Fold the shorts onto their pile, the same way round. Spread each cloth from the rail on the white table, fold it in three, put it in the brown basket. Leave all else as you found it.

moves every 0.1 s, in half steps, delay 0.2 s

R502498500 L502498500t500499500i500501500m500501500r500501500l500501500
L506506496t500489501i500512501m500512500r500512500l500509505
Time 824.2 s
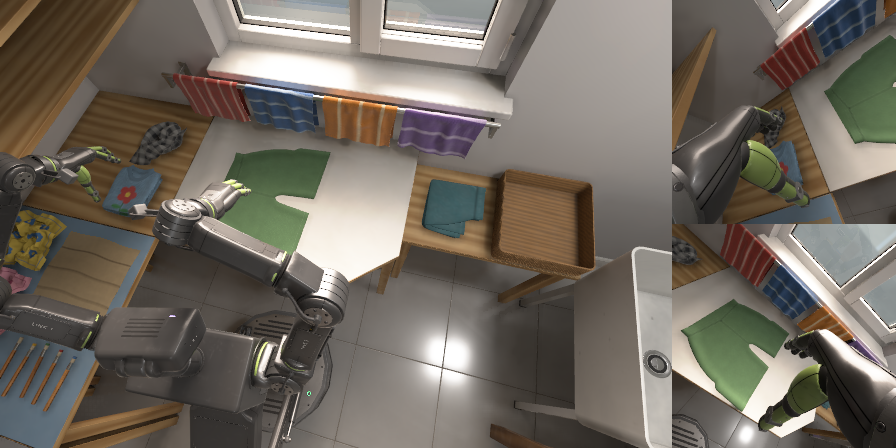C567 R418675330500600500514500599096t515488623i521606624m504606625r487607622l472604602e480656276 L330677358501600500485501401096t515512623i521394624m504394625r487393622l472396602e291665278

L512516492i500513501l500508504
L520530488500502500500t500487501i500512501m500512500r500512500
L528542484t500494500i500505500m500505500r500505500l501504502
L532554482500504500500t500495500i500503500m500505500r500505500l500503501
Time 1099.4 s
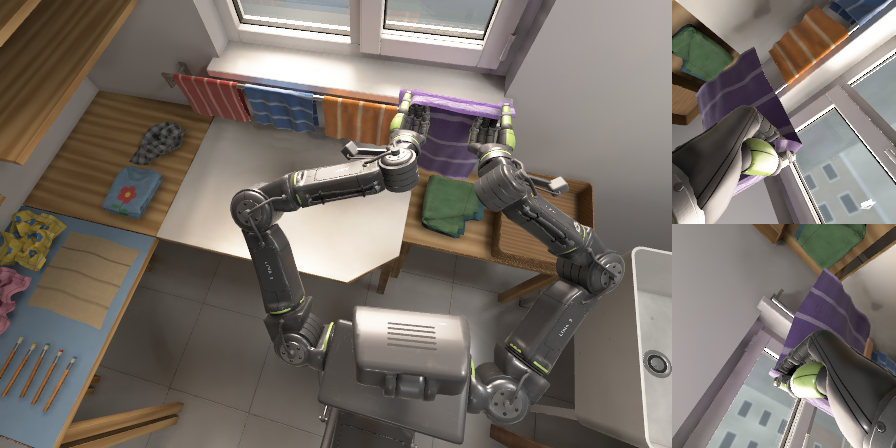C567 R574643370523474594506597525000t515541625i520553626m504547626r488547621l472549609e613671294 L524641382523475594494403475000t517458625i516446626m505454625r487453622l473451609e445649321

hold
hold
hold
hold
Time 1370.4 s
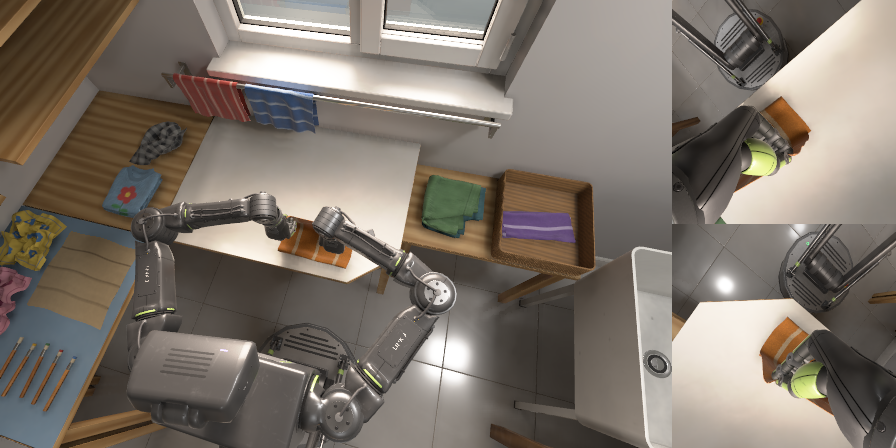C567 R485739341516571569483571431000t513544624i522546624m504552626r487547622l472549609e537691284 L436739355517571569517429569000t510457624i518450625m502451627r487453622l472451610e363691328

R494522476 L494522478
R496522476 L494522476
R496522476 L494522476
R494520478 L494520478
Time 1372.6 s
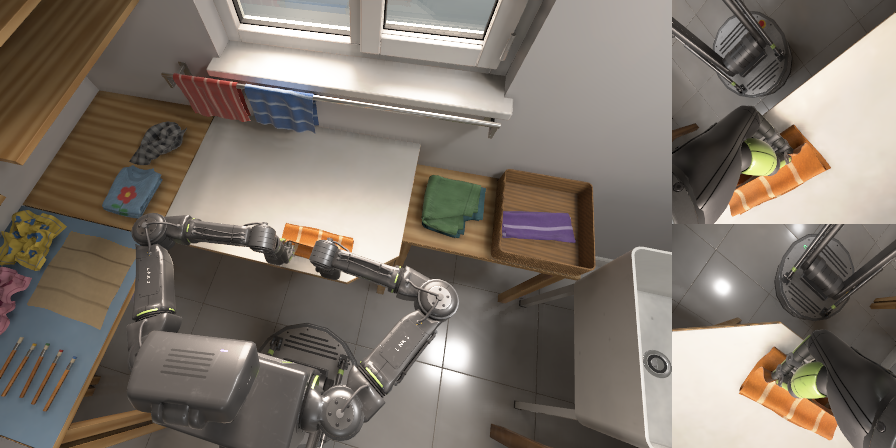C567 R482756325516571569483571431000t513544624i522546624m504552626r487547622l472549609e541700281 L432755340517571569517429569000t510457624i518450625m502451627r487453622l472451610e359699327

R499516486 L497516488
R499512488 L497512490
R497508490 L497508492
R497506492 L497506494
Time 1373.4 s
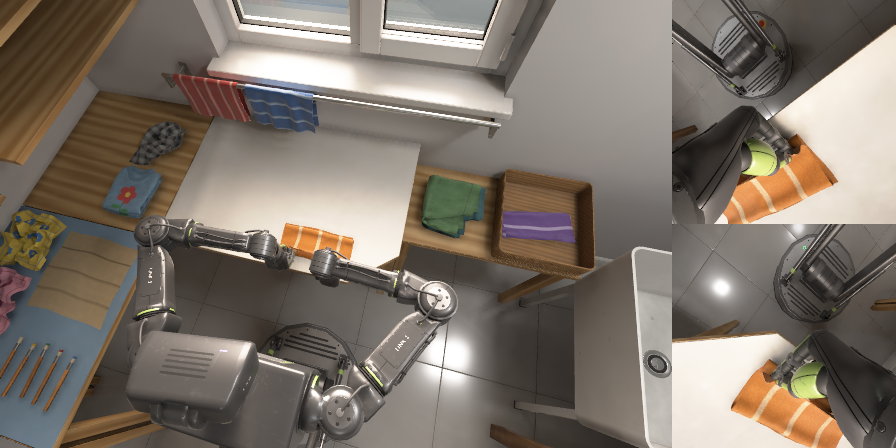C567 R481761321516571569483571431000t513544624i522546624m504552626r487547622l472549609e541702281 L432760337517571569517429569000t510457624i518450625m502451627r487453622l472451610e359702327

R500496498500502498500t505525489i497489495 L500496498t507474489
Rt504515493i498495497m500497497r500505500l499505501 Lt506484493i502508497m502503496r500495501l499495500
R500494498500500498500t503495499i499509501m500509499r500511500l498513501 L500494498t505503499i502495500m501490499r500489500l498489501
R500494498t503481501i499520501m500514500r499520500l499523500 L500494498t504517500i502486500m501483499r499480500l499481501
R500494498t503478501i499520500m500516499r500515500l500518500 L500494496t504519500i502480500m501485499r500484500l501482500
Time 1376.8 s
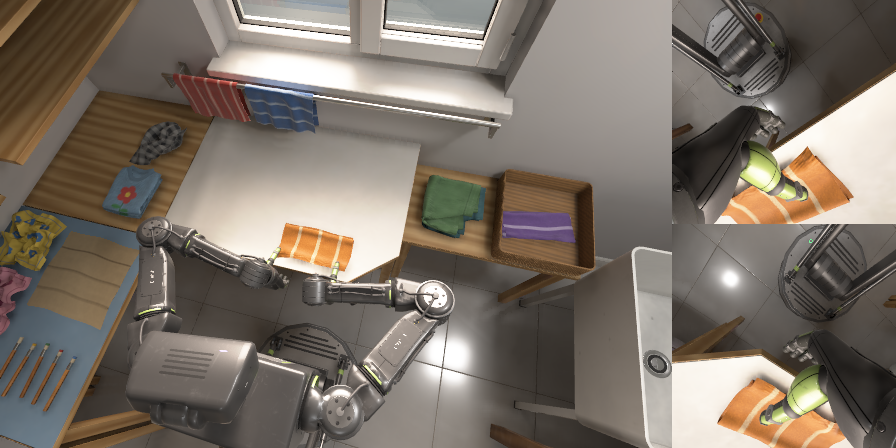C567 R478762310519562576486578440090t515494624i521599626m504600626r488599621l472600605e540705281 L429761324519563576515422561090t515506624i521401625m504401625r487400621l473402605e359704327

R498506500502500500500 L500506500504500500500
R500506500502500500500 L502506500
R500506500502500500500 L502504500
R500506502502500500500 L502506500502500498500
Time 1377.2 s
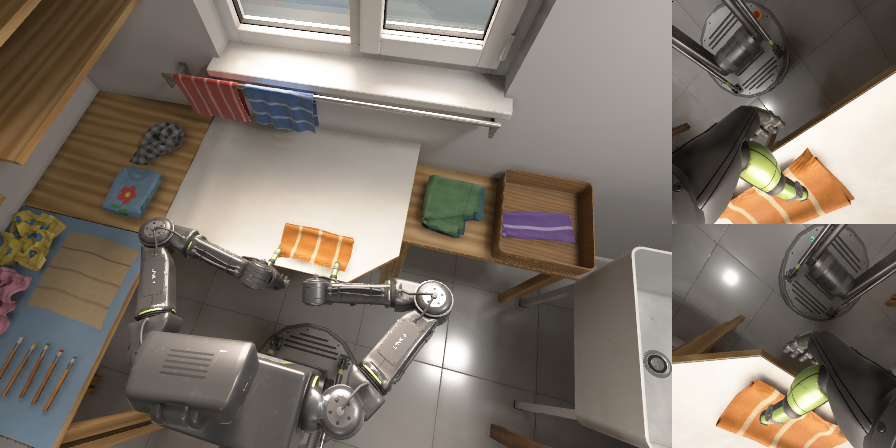C567 R477764310519561577486579441090t515494624i521599626m504600626r488599621l472598605e540706282 L430763324519561577515421559090t515506624i521401625m504401625r487400621l473402606e360706327

R498506502 L502506502e502500500
R498506502502500500500e498498504 L500506502502500500500e502498500
R500506502 L500506502
R500504504502500500500 L502504502502500500500
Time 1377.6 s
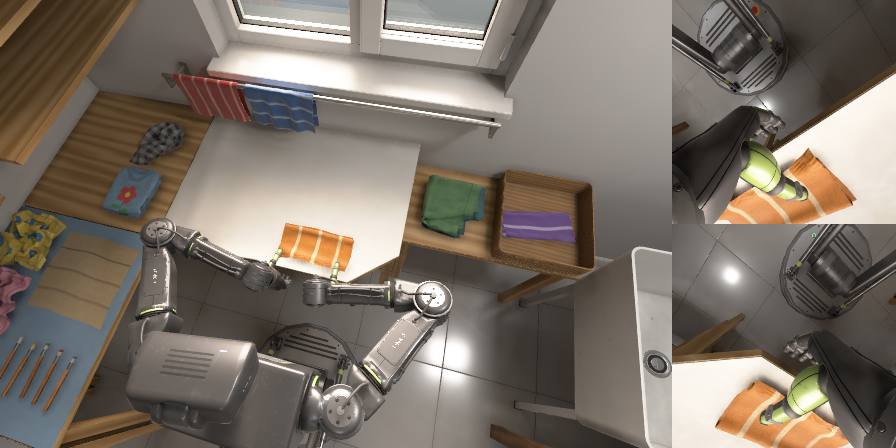C567 R477766311519560577486580441090t515494624i521599626m504600626r488599621l472598605e540707282 L430765325519560578514420558090t515506624i521401625m504401625r487400621l473402606e360706327

R500506502502500500500 L502506502
R498508500 L502508500502500498500
R498510500502500498500 L502510498
R498510498 L500510498502500500500
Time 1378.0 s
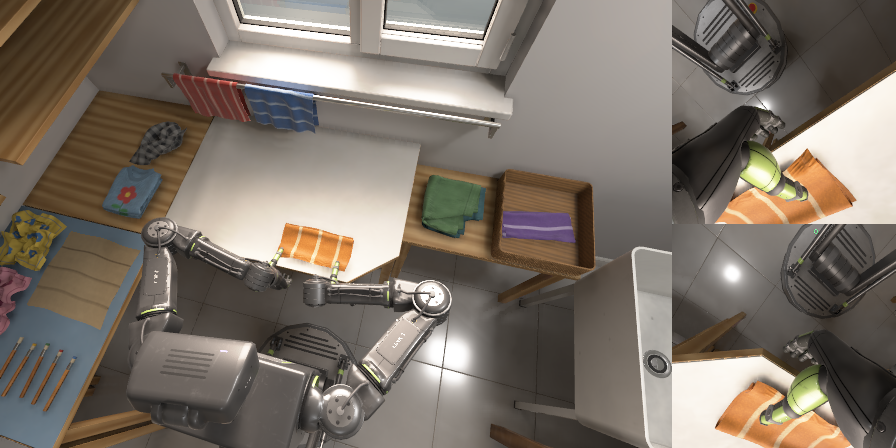C567 R477767312520559578486581443090t515494624i521599626m504600626r488599621l472598605e539707282 L431766326519559578514419558090t515506624i521401625m504401625r487400621l473402606e360707327

R498510498502498500500 L500510500
R500510498 L502510498502502500500
R500510500502500500500 L502510498
R501508506 L503510508502500500500
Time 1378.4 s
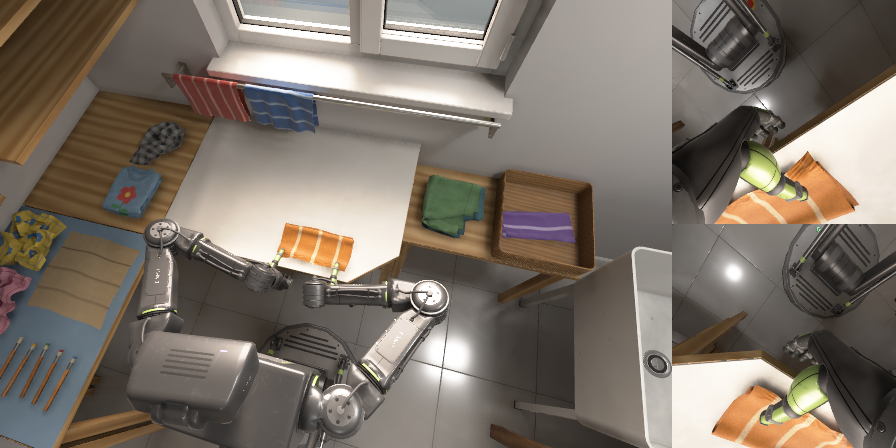C567 R477770312519558579487581443090t515494624i521599626m504600626r488599621l472598605e539709282 L431769326519558579513419557090t515506624i521401625m504401625r487400621l473402606e361709327

R503506514502500500500 L504508516
R506504518 L506506522
R506502518 L506502522
R504502516 L504502520
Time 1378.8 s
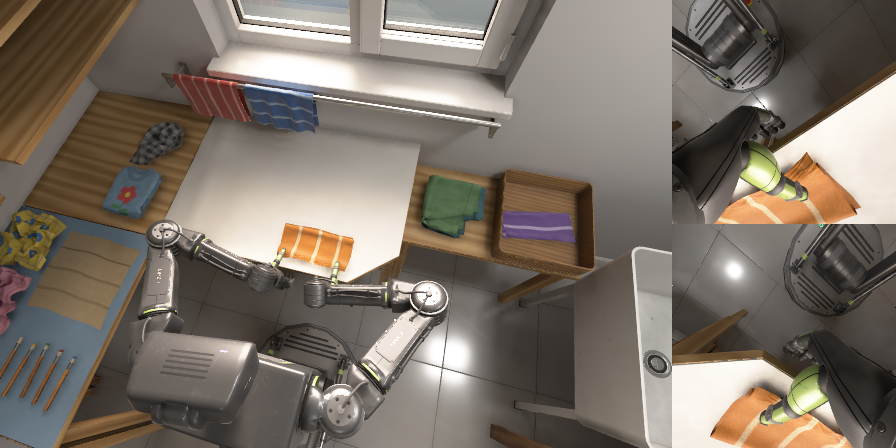C567 R477772314520557580487582444090t515494624i521599626m504600626r488599621l472598605e539710282 L432771328520557580514418556090t515506624i521401625m504401625r487400621l473402606e361710327

R503506514 L504506518
R501514510 L503516512
R501522506 L503522506
R500520500 L500518502
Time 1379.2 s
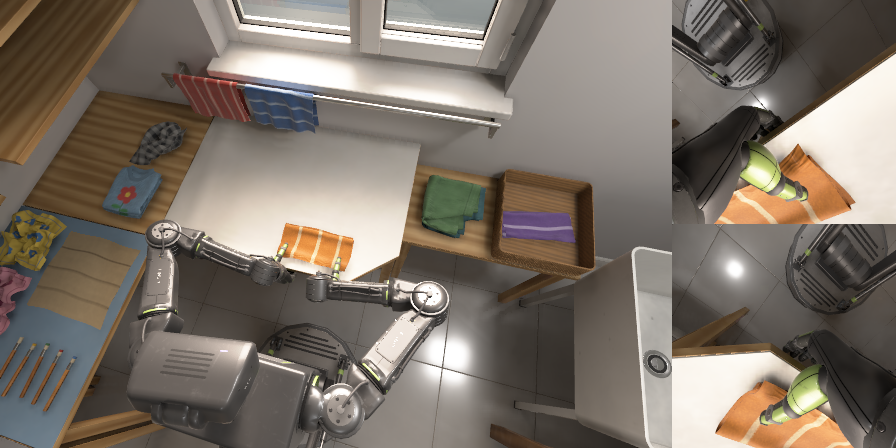C567 R479774318520557580487582444090t515494624i521599626m504600626r488599621l472598605e539710282 L433773333520557580513418556090t515506624i521401625m504401625r487400621l473402606e361710327

R500514498 L500512498
R500508498 L500508498
L500504498
R500500498t500501500
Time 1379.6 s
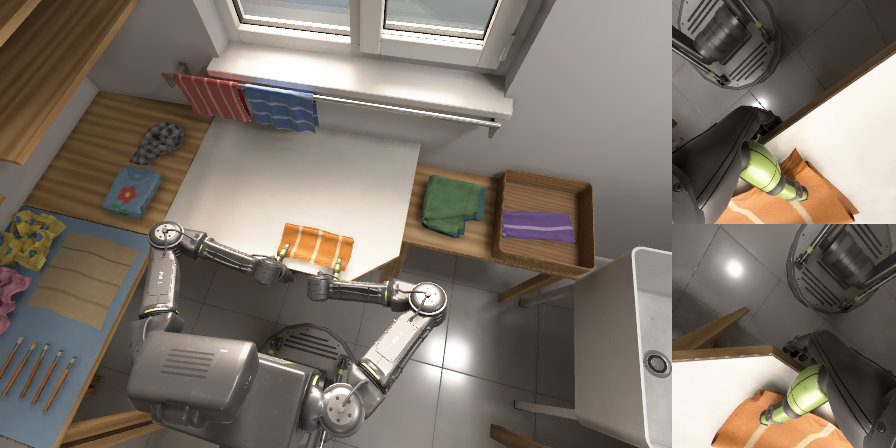C567 R479778319520557580487582444091t515494624i521599626m504600626r488599621l472598605e539713282 L433777334520557580514418556090t515506624i521401625m504401625r487400621l473402606e361712326

hold
Lt500498500
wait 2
Rt500502501 Lt500498501
R500500500t500503501
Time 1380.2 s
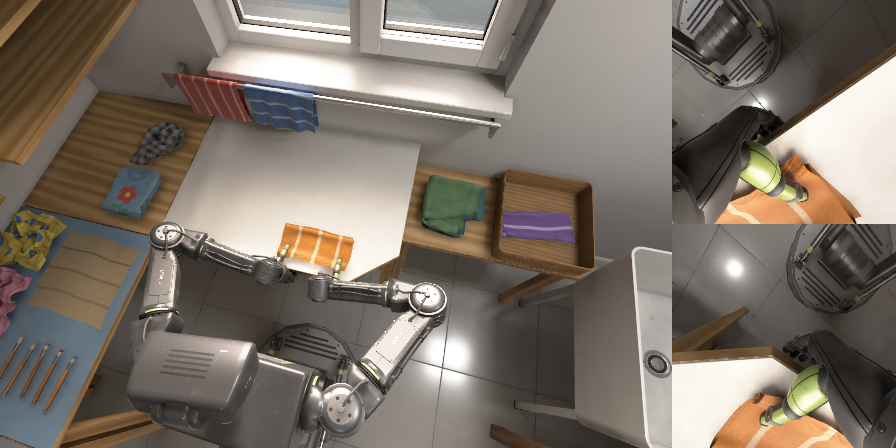C567 R479778318520557580487582444091t515493624i521599626m504600626r488599621l472598605e539713282 L433777334520557580514418556091t515507624i521401625m504401625r487400621l473402606e361712326

L500500498t499497501
hold
L500500500
Rt500504500
R500500498
L498500498t500496501
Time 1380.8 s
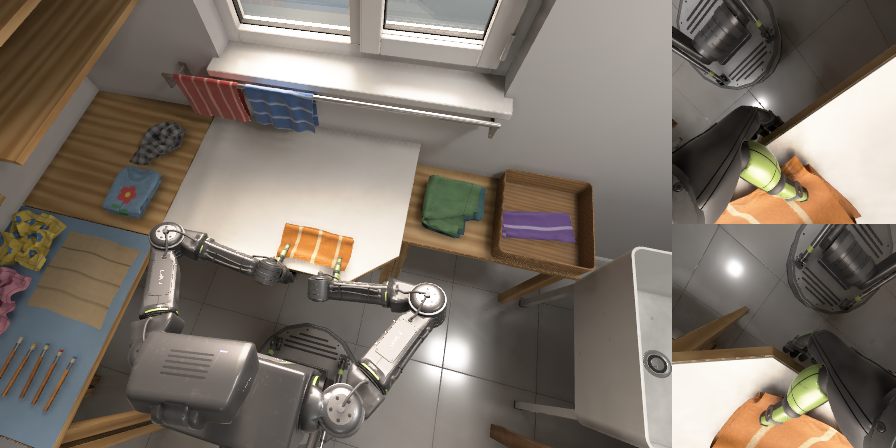C567 R479778319520557580487582445091t515493624i521599626m504600626r488599621l472598605e539713282 L433778334520557580513418555091t515507624i521401625m504401625r487400621l473402606e361713326

R497500492t500504501 L497500492
R497500486t500505501 L497500486
R496500484 L496500482t500495501
R496500484 L496500482
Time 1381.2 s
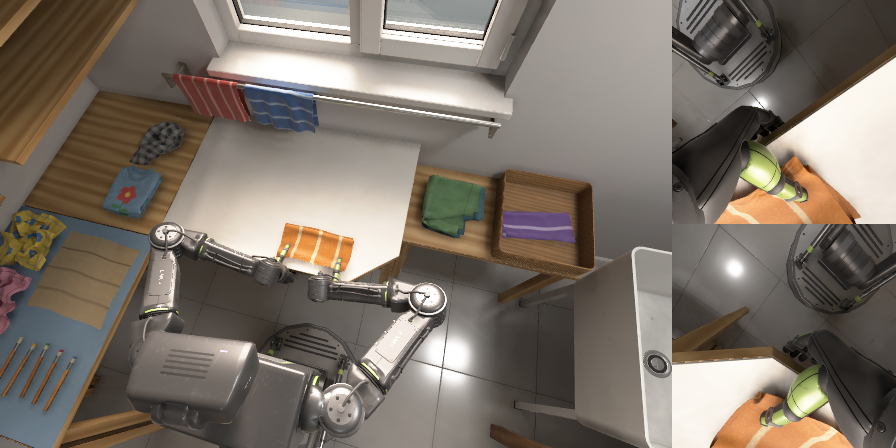C567 R478778318520557580487582445092t515493624i521599626m504600626r488599621l472598605e539713282 L433778333520557580513418555091t515507624i521401625m504401625r487400621l473402606e361713326

R496500484 L496498484
R496500484t500506502 L496500484t501494501
R496500484t500507502 L496500482
R496500484 L496500482t501494501
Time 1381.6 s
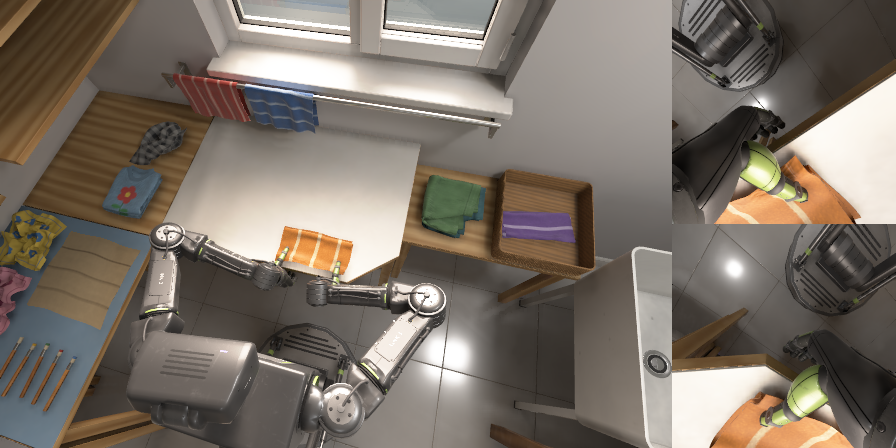C567 R478778315519557580487582445092t515493624i521599626m504600626r488599621l472598605e539714281 L432778330520557580513418555091t515507624i521401625m504401625r487400621l473402606e361713326

R496500484 L496500482
R496500484 L496500482
R496500484t500508502 L495500484t500494501
R495500484 L495500484
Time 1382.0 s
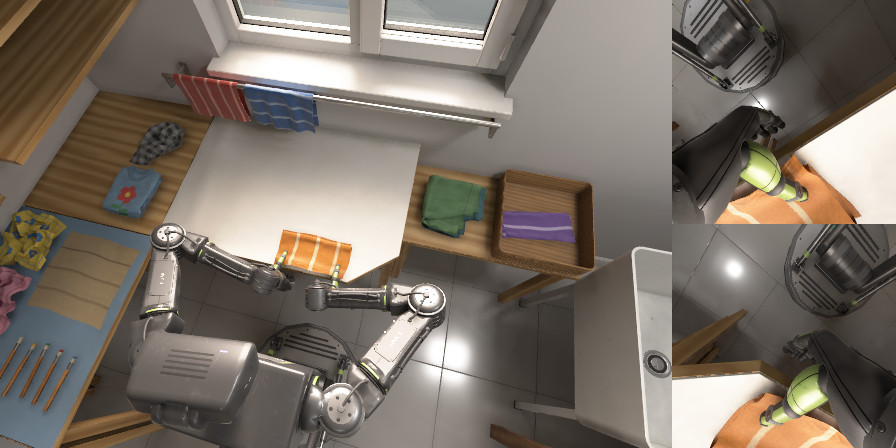C567 R477778312519557580487582445091t515493624i521599626m504600626r488599621l472598605e538714281 L431778326520557580513418555090t515506624i521401625m504401625r487400621l473402606e361714326

R495500484t500508501 L496500482
R496502484 L496500482t500493501
R496502484 L496500482
R496500484t501509501 L496500482
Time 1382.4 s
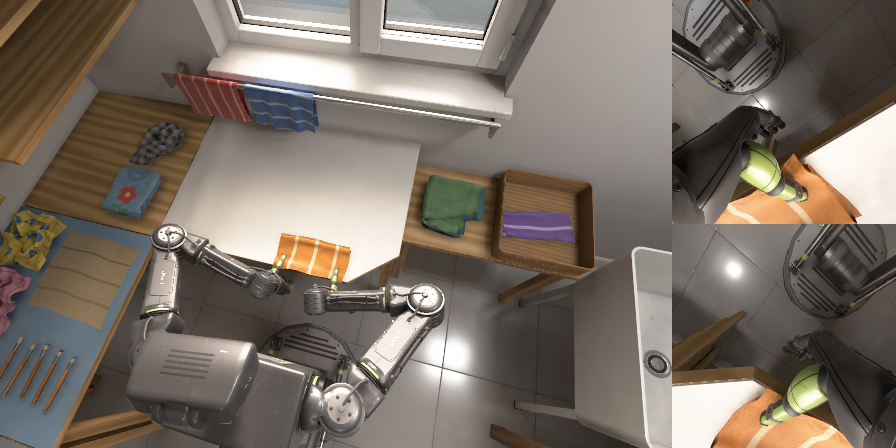C567 R476778309520557580487582445091t515493624i521599626m504600626r488599621l472598605e538715282 L430778323520557580514418555090t515506624i521401625m504401625r487400621l473402606e362715326

R496500484 L496500482t500493502
R496500484 L496500484
R496502484 L496500484
R496502484 L496500484
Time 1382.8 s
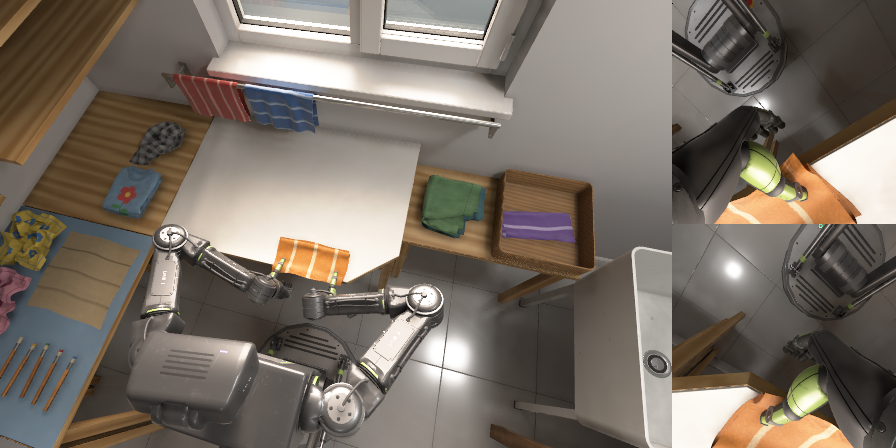C567 R475778306520557580487582445090t515494624i521599626m504600626r488599621l472598605e537716282 L430778320520557580514418555090t515506624i521401625m504401625r487400621l473402606e362716326

R497500488 L497500488
Rt501509502
hold
hold
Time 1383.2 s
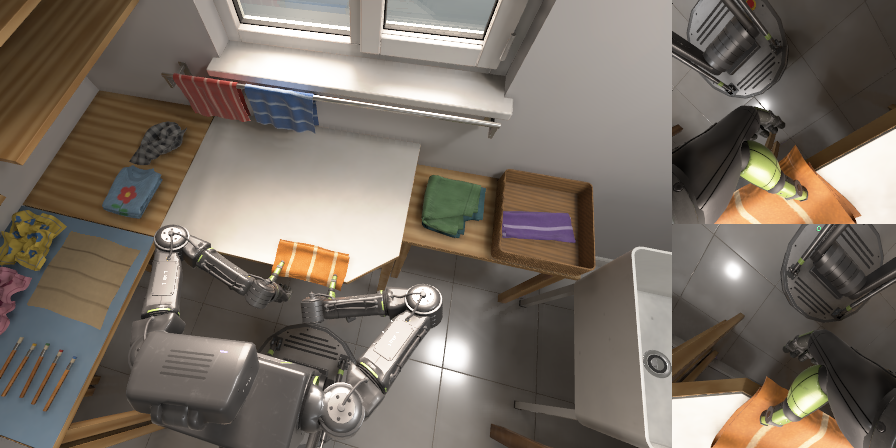C567 R475778304520557580487582445090t515494624i521599626m504600626r488599621l472598605e537717282 L429777318520557580514418555090t515506625i521401625m504401625r487400621l473402606e362716326

hold
Rt500509502 Lt501493501
hold
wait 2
R500500500t500507502r500498500l500498501 L500498498t501494501i500501500m500502500r500502500l499501501
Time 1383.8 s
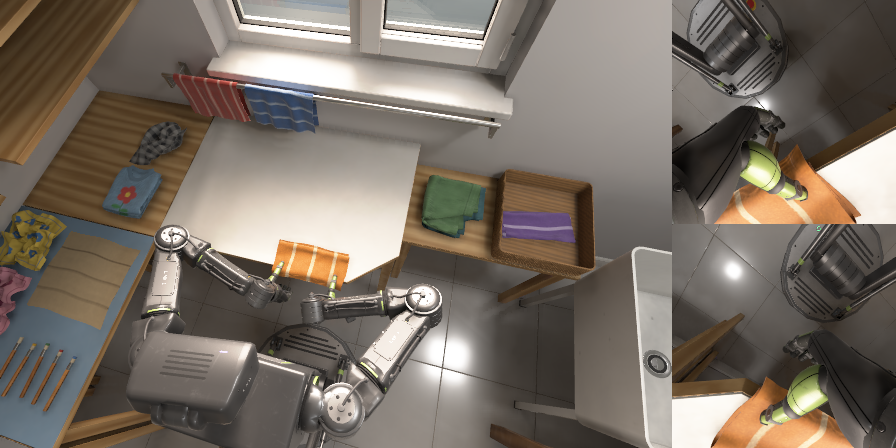C567 R475778304520557580487583445090t515494625i521599626m504600626r488599621l472598605e537717282 L429777318520557580514418555090t515506624i521401625m504401625r487400621l473402606e362716326

R500492502498500500500t500501500i500489499m500489499r500488500l500490504 L500490500498500500500t500499500i500512500m500513500r500513500l500509504
R500484504t500499500i500489500r500488500 L500482504i500509500m500508500r500507500l500506503
R501480506t500497499i500490499m500489499r500495500l500496502 L503480506502500500500t500493501i500503501m500501501r500504500l500503501
R500482504504500500500t500507500i500501500m500501500r500498500l501500500 L502482504506500499500t500496500i500503500m500504500r500504500l500503501
R500484502510500497500t500503500i500498500m500498501r500498500l501499500 L500484502510500497500t500493500i500501500m500501500r500506500l500504501
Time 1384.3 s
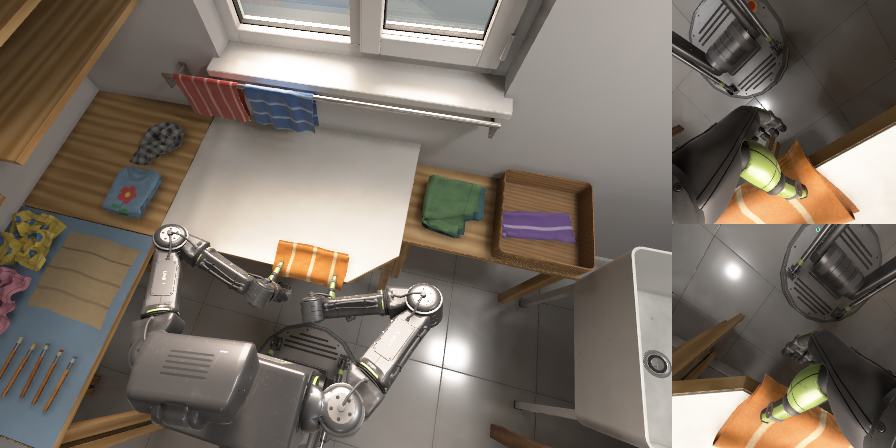C567 R475776304520557580487582444080t515495625i521589625m504590625r488589621l472590609e537715282 L429775319520557579514418556079t515504625i521410625m504410625r487409621l473409608e362714326

R500488502516500496500t500510499 L500486502516500495500t500493501i500507500m500504500
R500490502520500496500t500505500i500499500m500499500l500499500 L500490500520500494500t500499500i500502500m500503500r500501500l500501500
R500492500524500494500t500510501i500494500m500497500 L502492498522500494500t500499499m500503500
R500494500526500494500t500503500i500499500m500499500 L500494500524500494500t500502499
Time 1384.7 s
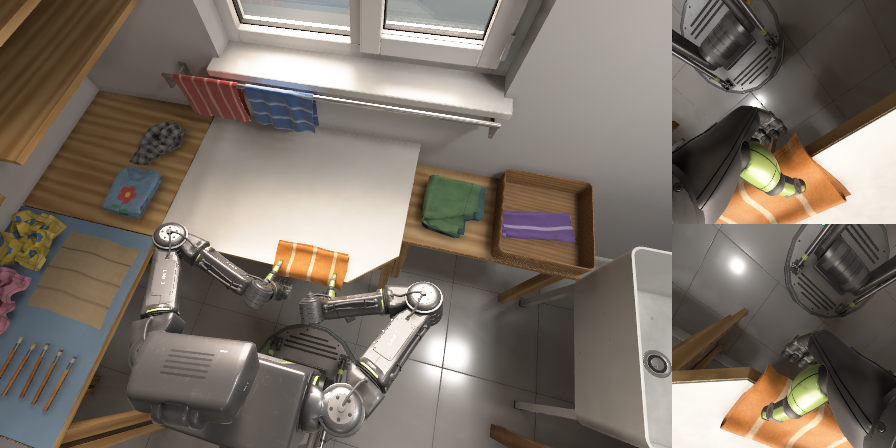C567 R475773305520551583488586450073t515500625i521587625m504588626r488587621l473589609e537715283 L429772320521551583512414550070t515497625i521412626m504411625r487414621l473412609e363714326

R500498500526500494500t500506500i500497500m500498500 L500498500527500493500t500499499
R500500498526500494500t501514499i500493500m500496499 L500498498527498493500t500497500i500501500m500501500
R500500498527500491500t500499500i500501500m500499500 L500498498527498493500t500486500i500507500m500504500
R500500500527500493500t500496499i500504500m500501500 L500500498526500494500t500495500i500502500m500501500
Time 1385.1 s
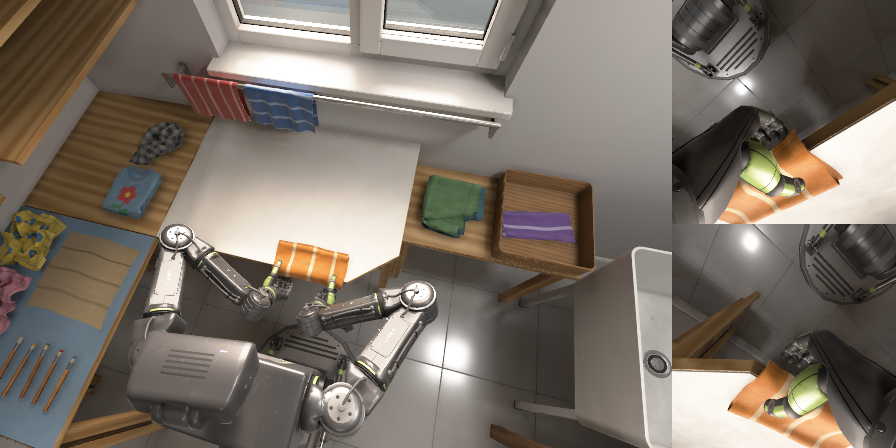C567 R475772306522534591492594467062t515508625i521584625m504586626r488587621l473589609e534718284 L430771320523534591508406533067t515496625i521414626m504414625r487414621l472412609e366717326

R500500500524500494500 L500500500522500494500t500501500i500498500m500499500
R500500500520500494500 L500500500520500496500
R500500500518500496500 L498500500518500496500
R500500498512500497500 L500500498514500497500
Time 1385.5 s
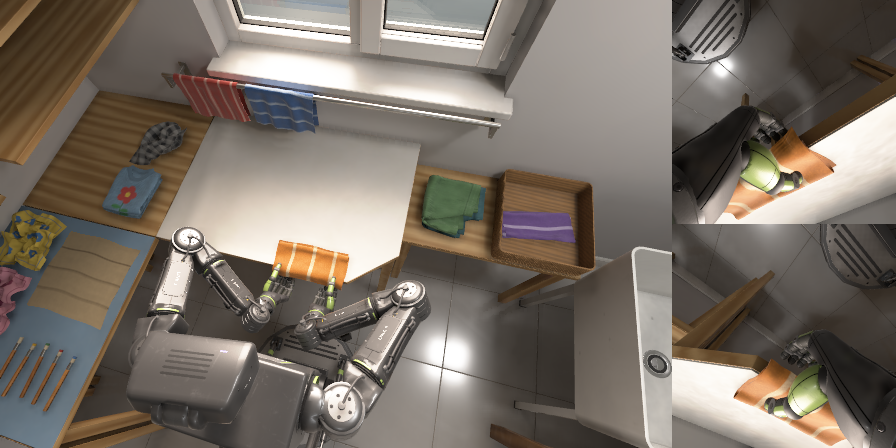C567 R476771307524513596497599487063t515508624i521586625m504586625r488587621l473589609e528723286 L430770321523513596503401513060t515490625i521415626m504415625r487414621l472412609e372722326

R500500498508500497500 L500498498508500497500
hold
L500498498
hold
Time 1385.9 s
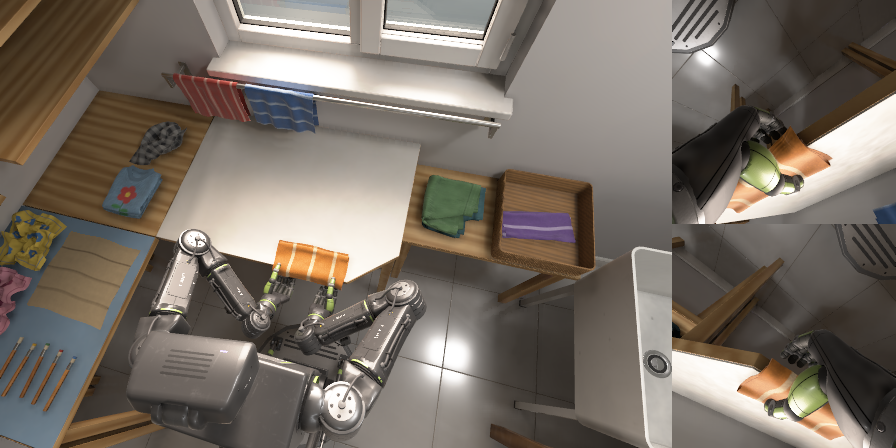C567 R476771307524504597499600496064t515508624i521586625m504586625r488587621l473589609e527725287 L430770321524504597501400504064t515493625i521414626m504414625r487414621l472412609e373724325

hold
L501504506496500502500
L503510514490500505500
L504512518488500505500
L504512518488500503500
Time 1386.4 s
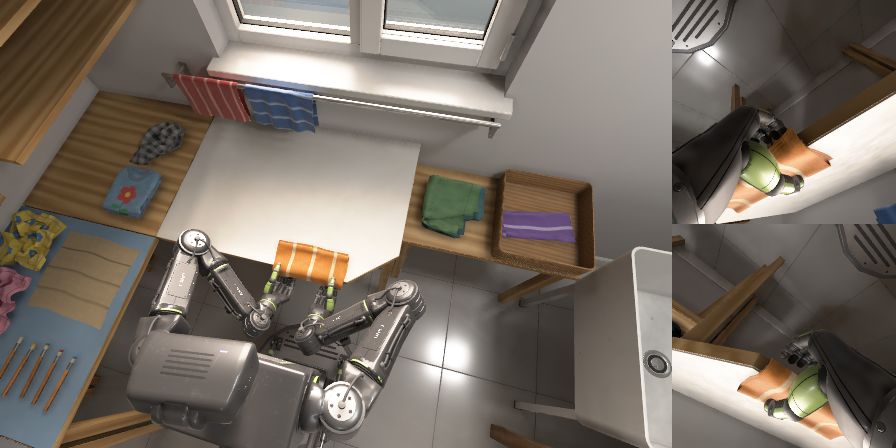C567 R476771307524504597499600496064t515507624i521586625m504586625r488587621l473589609e527725287 L430771321524506597501400506064t515493625i521414626m504414625r487414621l472412609e373723325

L503510514492500501500
L501512508494500501500
L500514502
L500512498
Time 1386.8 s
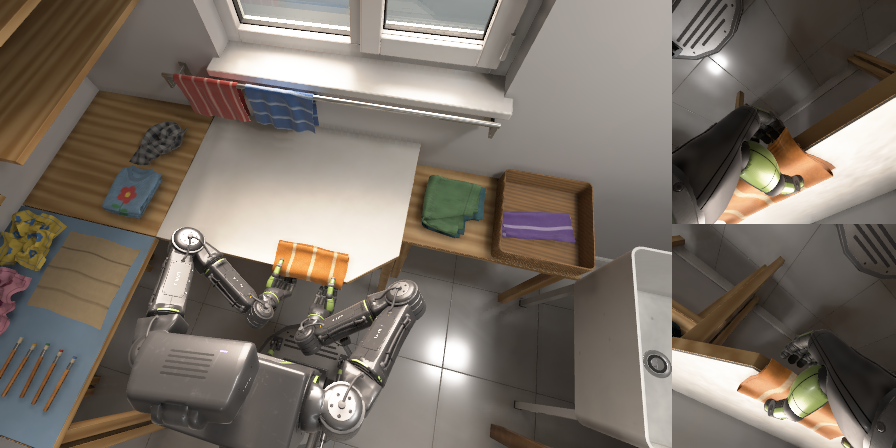C567 R476771307524504597499600496064t515507624i521586625m504586625r488587621l473589609e527725287 L431774325523514596504401514064t515493625i521414626m504414625r487414621l472412609e369721326

L500508498
L500504498
hold
hold
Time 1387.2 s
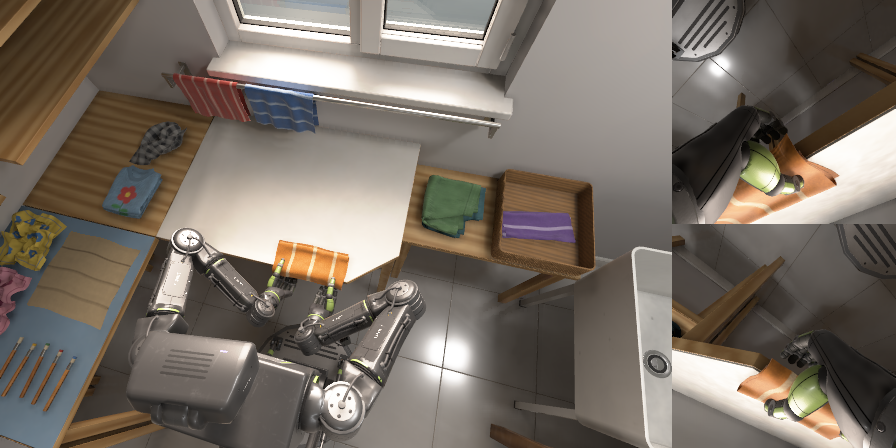C567 R476771307524504597499600496064t515507624i521586625m504586625r488587621l473589609e527725287 L431777326523516596504401515064t515493625i521414626m504414625r487414621l472412609e369722325

Lt500499500
Lt499498500
L500500498
hold
hold
Lt500497500
hold
Lt500496500
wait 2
L500500496
L497500492t499495500
L497498490
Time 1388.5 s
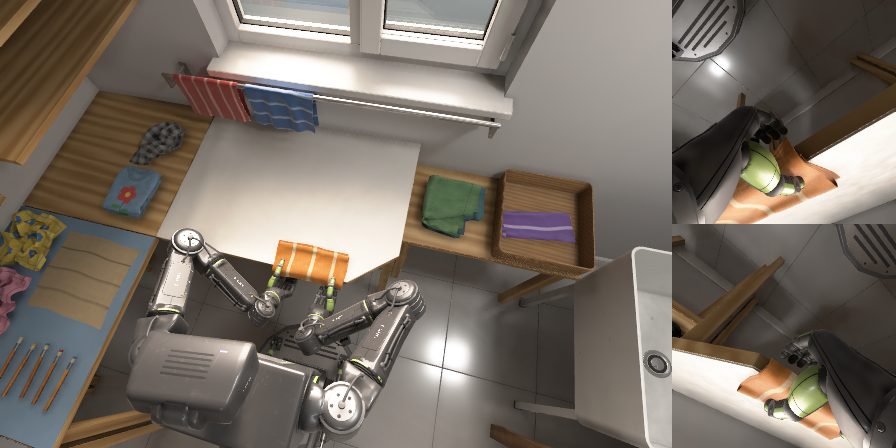C567 R476771307524504597499600496064t515507624i521586625m504586625r488587621l473589609e527725287 L431777325523516596504401515065t515494624i521414626m504414625r487414621l472412609e369722325

L497498490
L497500490
hold
Lt500494500
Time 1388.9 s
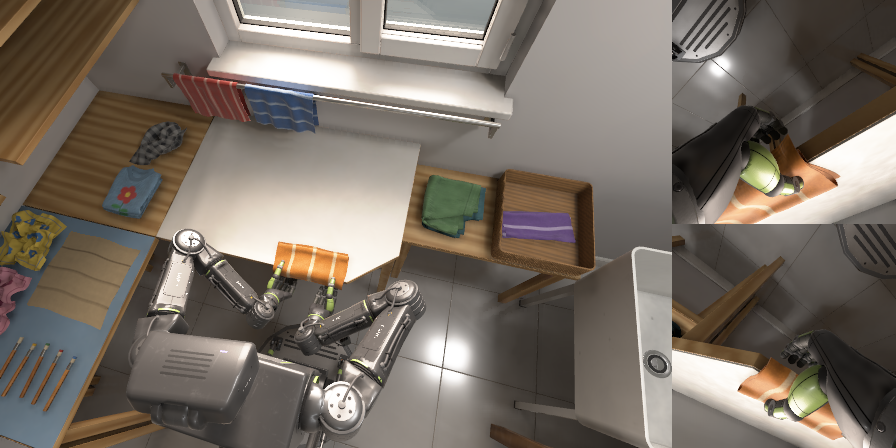C567 R476771307524504597499600496064t515507624i521586625m504586625r488587621l473589609e527725287 L431777324523516596504401515065t514494624i521414626m504414625r487414621l472412609e370723325

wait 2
Lt501494500
hold
L500496498
L498490496t501493500
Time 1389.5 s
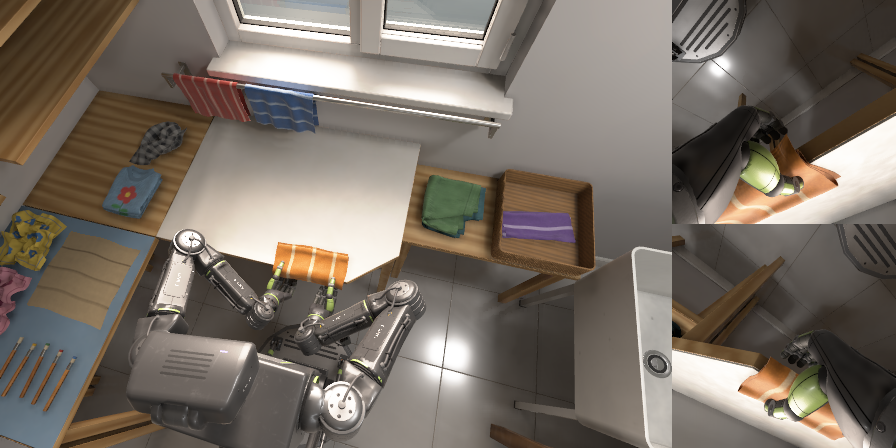C567 R476771307524504597499600496064t515507624i521586625m504586625r488587621l473589609e527725287 L431777324523515596504401515065t514494624i521414626m504414625r487414621l472412609e370723325

L498484496502500500500
L497482494506500499500
L499480492508500497500t500500499
L499482490512500497500t500504500
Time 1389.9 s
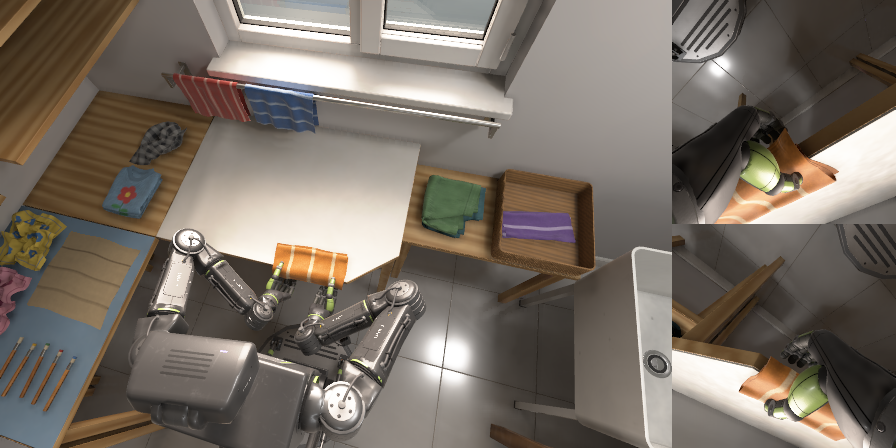C567 R476771307524504597499600496064t515507624i521586625m504586625r488587621l473589609e527725287 L430775323523514596504401513058t515488624i521414626m504414625r487414621l472412609e370723325

L497484490514500497500t500505500
L497486492512500497500
L497490494508500497500t500502500
hold
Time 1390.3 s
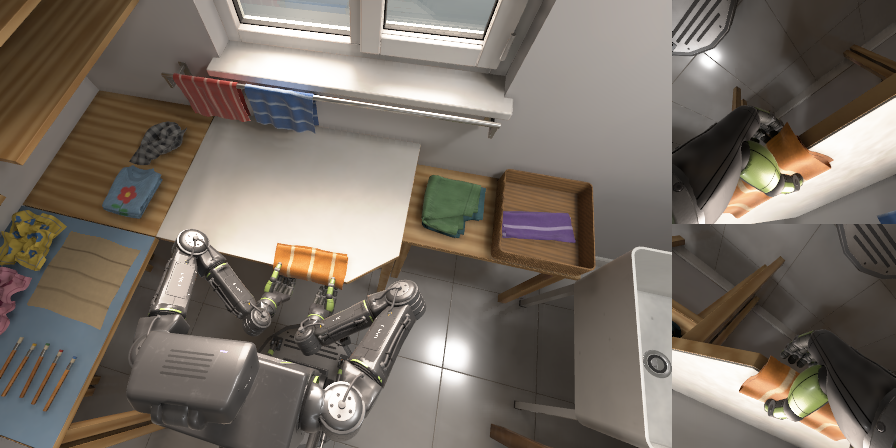C567 R476771307524504597499600496064t515507624i521586625m504586625r488587621l473589609e527725287 L430771321524505597501400505062t515492624i521414626m504414625r487414621l472412609e373724325

hold
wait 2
R500496500502500500500t500509500i500493500m500493500r500493500l500492500 L502494498t500492500i500506500m500507500r500507500l500508500
R500494500504500500500t500513500i500488500m500488500r500488500l500487500 L502490496502500500500t500487500i500510500m500512500r500512500l500513500
R500494500t500513500i500488500m500488500r500488500l500488500 L500490496t500488500i500510500m500512500r500512500l500512500
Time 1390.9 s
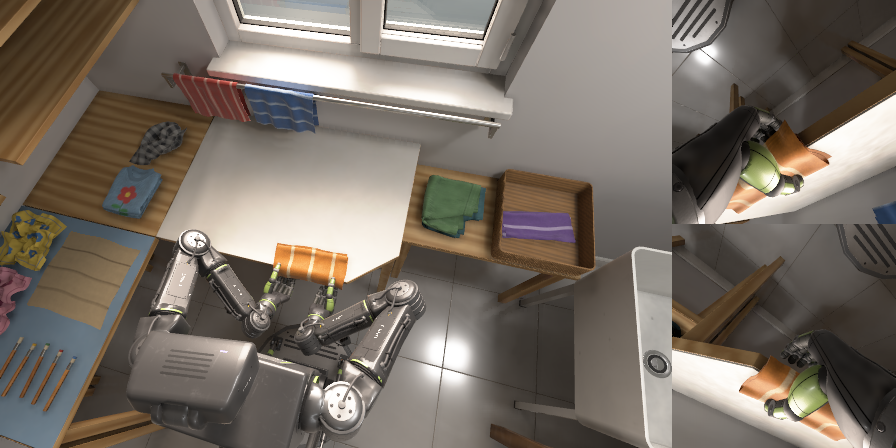C567 R476771307524504597499600496061t515509624i521585625m504585625r488585621l473587609e527725287 L430770321524504597501400504061t515491624i521415626m504415625r487415621l473414609e373724325

R500494500t500506500i500492500l500495500 L500494498t500490500i500512500m500511500r500510500l500504500
R500494500502500500500t500505499i500497499m500499499r500495500l500496500 L500494500502498500500t500496499i500503499m500503499r500505500l500504500
R500494498t500501500i500496500m500496500r500496500l500496500 L500492500t501487497i500507498m500507498r500504500l500505500
Rt500502500i500499500 L500492500502500500500t502479494i500513497m500511497r500504500l500506500
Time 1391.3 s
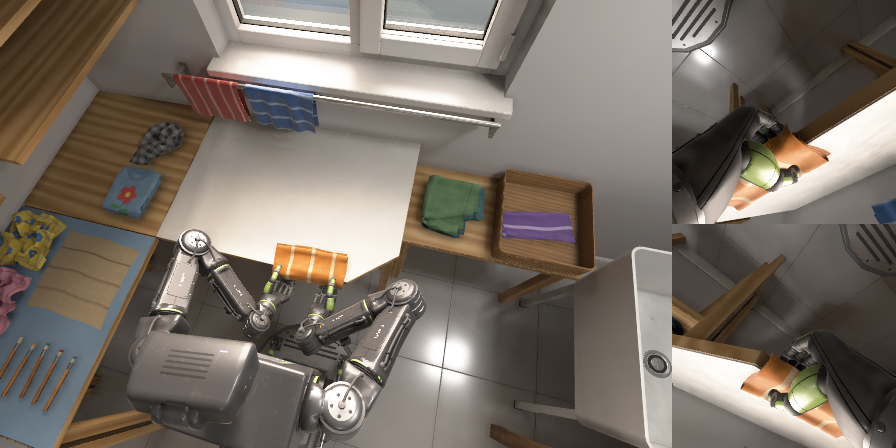C567 R476770308524502597499600498037t515521624i521573625m504573625r488573621l473575609e527725287 L430769321524503597501400503038t515478624i521426626m504423627r487429621l473425609e374724325

R498496498t500499500m500501500r500497500l500497500 L500492500t502478494i499516497m500513497
R498494498502500500500t500511498i500495499m500498499r500496500l500497500 Lt501486496m500513497
Rt501520495i500489497m500496498l500497500 L500488500504500498500i499517496m500514496r500503500l500503500
R500496498t502524493i500487497m500493498 Lm500515497
